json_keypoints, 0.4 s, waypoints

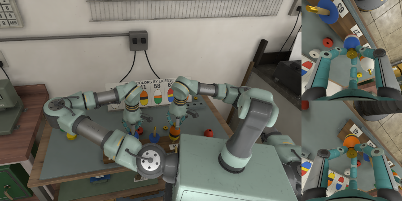R 394 137 187, 0 0 -100, -53 85 0, 24, tips 0 -20 145, 20 4 146, -13 15 145. L 317 344 186, 0 0 -100, -97 -23 0, 24, tips 0 20 146, 12 -15 145, -21 -4 145. Base. Camera -291 187 890, 77 10 -63, 15 -99 3
{"right": {"points": [394.1, 137.2, 307.4, 406.0, 118.4, 187.4, 382.5, 155.9, 187.3], "thumb": [0.0, -20.0, 145.3], "index": [20.3, 4.1, 145.7], "middle": [-12.9, 15.1, 145.2]}, "left": {"points": [317.5, 344.5, 305.7, 295.6, 339.0, 185.8, 338.7, 349.3, 185.6], "thumb": [0.0, 19.8, 145.6], "index": [11.7, -15.0, 145.0], "middle": [-21.3, -4.0, 145.5]}, "base": [0.0, 0.0, 0.000]}

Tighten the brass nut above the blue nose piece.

{"right": {"points": [399.3, 128.6, 328.3, 415.8, 102.2, 208.3, 382.9, 154.6, 208.2], "thumb": [0.0, -33.4, 145.5], "index": [29.9, 14.4, 145.8], "middle": [-26.7, 19.1, 145.5]}, "left": {"points": [317.6, 347.5, 321.4, 289.2, 337.0, 201.5, 345.3, 357.9, 201.3], "thumb": [0.0, 31.8, 145.4], "index": [25.8, -18.8, 145.2], "middle": [-29.4, -13.3, 145.5]}}
